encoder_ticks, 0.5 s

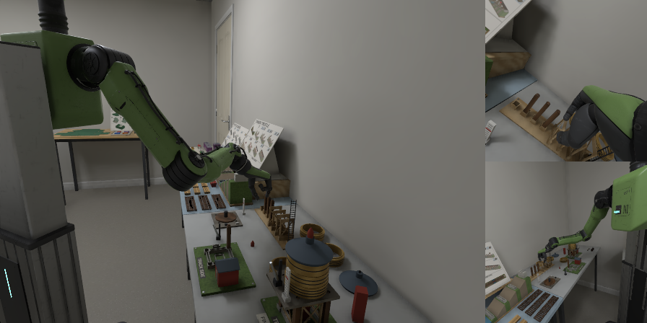R joints -6 43 99 -67 63, 449 -491 128, 8 -17 -98, 65 -74 18, 13, tips 15 27 124, 15 67 126, 6 44 74, -10 40 66. Torso joints 830. Base. Camera -478 -794 524, 89 38 -26, 40 -92 3
1976,2536,3176,1280,2761,13,15,27,124,15,67,126,6,44,74,-10,40,66,830,0,0,2048

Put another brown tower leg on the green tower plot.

2224,2408,2957,1285,2459,14,16,27,124,15,67,126,6,44,74,-10,40,65,830,0,0,2048
